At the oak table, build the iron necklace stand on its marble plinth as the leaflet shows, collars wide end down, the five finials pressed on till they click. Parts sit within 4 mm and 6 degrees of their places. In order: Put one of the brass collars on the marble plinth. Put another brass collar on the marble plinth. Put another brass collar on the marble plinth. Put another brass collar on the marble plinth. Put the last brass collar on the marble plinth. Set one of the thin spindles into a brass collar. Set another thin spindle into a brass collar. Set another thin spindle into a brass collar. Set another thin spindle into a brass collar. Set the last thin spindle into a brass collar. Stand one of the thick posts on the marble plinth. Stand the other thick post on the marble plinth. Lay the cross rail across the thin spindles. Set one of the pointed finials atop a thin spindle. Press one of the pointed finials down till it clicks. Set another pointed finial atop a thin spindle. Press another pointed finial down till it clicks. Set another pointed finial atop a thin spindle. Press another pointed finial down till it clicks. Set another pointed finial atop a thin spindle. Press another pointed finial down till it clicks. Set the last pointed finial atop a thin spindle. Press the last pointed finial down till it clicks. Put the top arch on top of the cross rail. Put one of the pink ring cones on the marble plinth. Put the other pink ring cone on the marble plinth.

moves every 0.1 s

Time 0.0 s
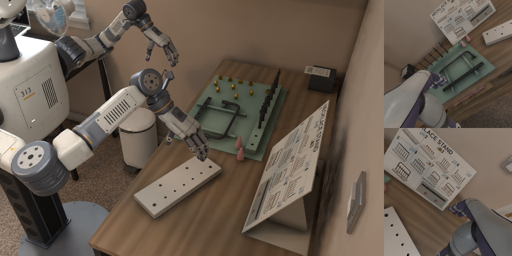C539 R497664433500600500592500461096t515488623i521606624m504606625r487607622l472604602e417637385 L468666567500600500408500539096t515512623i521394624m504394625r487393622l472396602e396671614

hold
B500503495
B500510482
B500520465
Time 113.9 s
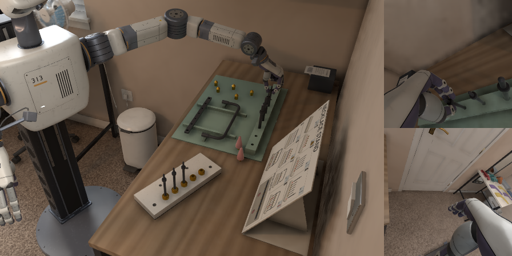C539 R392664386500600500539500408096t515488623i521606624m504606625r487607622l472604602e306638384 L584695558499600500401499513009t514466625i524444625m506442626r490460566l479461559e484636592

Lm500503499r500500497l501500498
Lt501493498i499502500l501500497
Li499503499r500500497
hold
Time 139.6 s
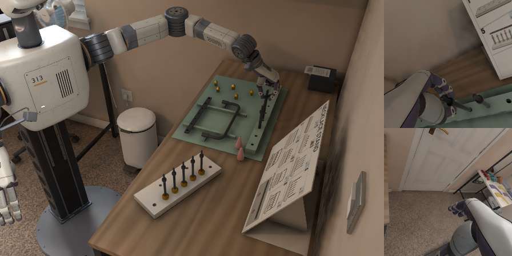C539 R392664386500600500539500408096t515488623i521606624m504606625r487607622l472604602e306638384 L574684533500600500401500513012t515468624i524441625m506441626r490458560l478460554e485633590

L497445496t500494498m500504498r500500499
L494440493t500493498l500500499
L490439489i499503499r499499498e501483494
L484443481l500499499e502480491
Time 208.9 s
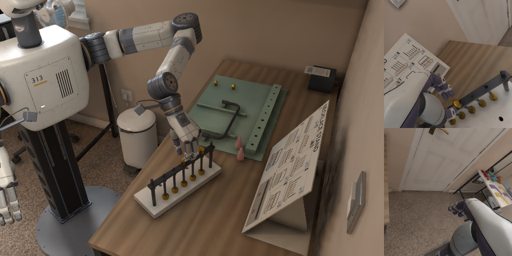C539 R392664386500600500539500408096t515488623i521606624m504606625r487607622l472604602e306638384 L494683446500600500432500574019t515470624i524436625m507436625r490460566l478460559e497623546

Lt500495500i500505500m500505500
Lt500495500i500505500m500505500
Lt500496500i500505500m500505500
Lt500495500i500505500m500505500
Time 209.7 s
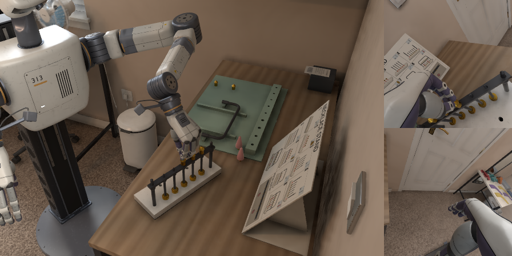C539 R392664386500600500539500408096t515488623i521606624m504606625r487607622l472604602e306638384 L494683446500600500432500574000t515459625i524448626m507448626r490460566l479461559e497623545

L500506500i499504499m499503498r500500497l500500497
L500509500t500495499i499503499m500503499e500500499
L500510500t500496499r500500497l500500497
L501513501t501495498r500500497l500499498
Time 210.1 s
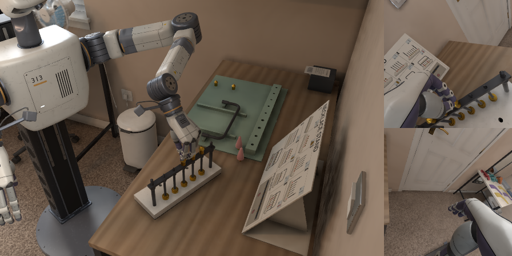C539 R392664386500600500539500408096t515488623i521606624m504606625r487607622l472604602e306638384 L494684446501600499432501574000t515457624i523449625m507449625r490460563l479461556e497623545

L501515501
Lr500499498l500499498
hold
hold
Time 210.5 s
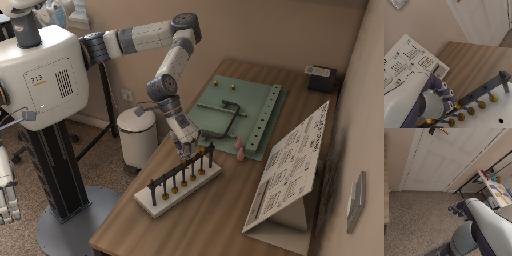C539 R392664386500600500539500408096t515488623i521606624m504606625r487607622l472604602e306638384 L494684446501600498432502574000t515457624i523450625m507449625r491459560l478460554e497624545

L501504502r499499499
L501493504t501495499
L505481512t501500500i500498500m500498500r500500501l501500501
L509472523501501500500t500510500i502489501m500490500r500502503l500500503
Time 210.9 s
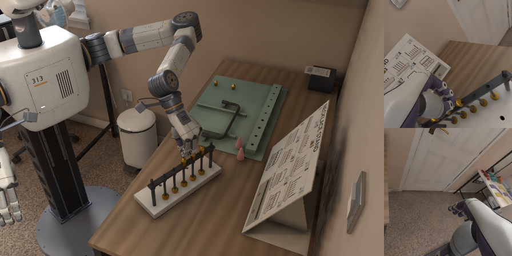C539 R393664386499600500539500408096t515488623i521606624m504606625r487607622l472604602e306638384 L495680448500600500432500574000t516457624i523449625m507447625r490459560l479460554e496623547

L513481540t499516501i502485501m500487501r500503504l500501504
L517496552t499515500i500486500m500487500r500502503l500501502e494507556
L521509558500501501500t500509500r500500502l500500502e490514562
L522511558l500500502e486518561
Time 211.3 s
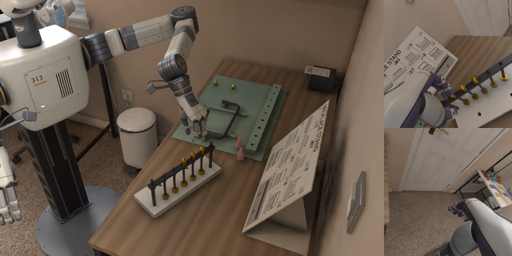C539 R392664386500600500539500408096t515488623i521606624m504606625r487607622l472604602e306638384 L502679467500600499434500575025t515473624i524433625m507433625r490461564l478460558e494624566

L521512558r500499501e481519561
L520511558501501500500r500499502
L520510558l501500501
L520510557500501500500
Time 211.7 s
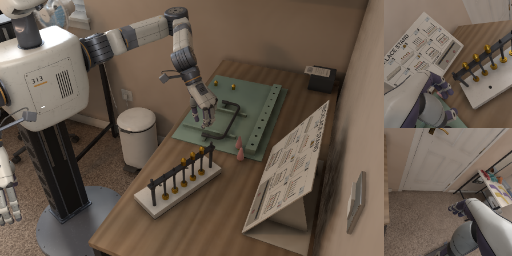C539 R392664386500600500539500408096t515488623i521606624m504606625r487607622l472604602e306638384 L509683490500600500434500575026t515474624i524433625m507433625r490460566l479461559e486633589

L521511557500501500500
L521511557
L521511558501501500500
L520511558
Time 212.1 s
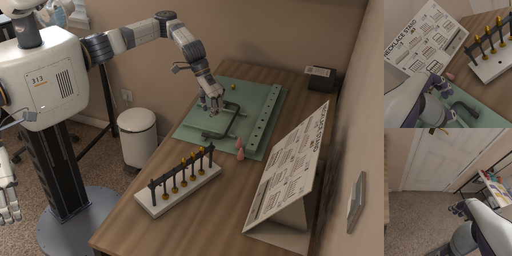C539 R392664386500600500539500408096t515488623i521606624m504606625r487607622l472604602e306638384 L517687512500600500435500576026t515474624i524433625m507433625r490460566l479460560e473642606

L520511558500501500500
L521511559500501500500
L521511558e470517519
L521511557501501500500
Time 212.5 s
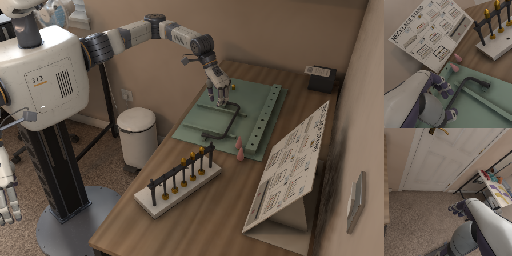C539 R392664386500600500539500408096t515488623i521606624m504606625r487607622l472604602e306638384 L525691534500600500436500577026t515474624i524433625m507433625r490460566l479460560e460648616

L521511557
L520511557501501500500
L520511558500501500500
L521510558500502500500e488509505
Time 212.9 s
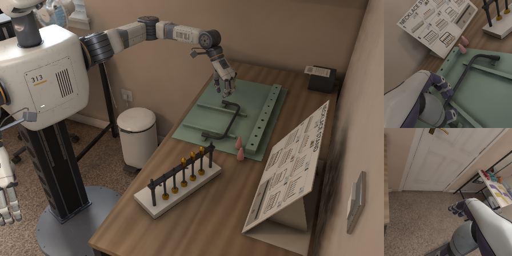C539 R392664386500600500539500408096t515488623i521606624m504606625r487607622l472604602e306638384 L533695556500600500437500578026t515474624i524433625m507433625r490460566l479460560e452652620

L521511558e492508503
L521511557e496507501
L521511557e501504499
L520511558501501500500
